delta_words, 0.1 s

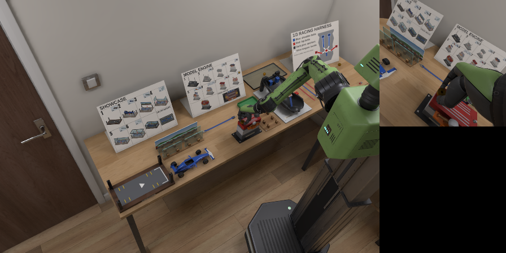R 300 1299 1116, -11 99 -10, -67 0 74, 8, tips 15 30 124, 16 63 125, 6 44 70, -10 40 62. Base. Camera 1447, 0 77 64, 100 0 0

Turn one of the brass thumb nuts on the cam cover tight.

R right 1 tipnear 2 cw 26 tipleft 2 close 8t502514496i501488496m500500497r500500497 B500500500
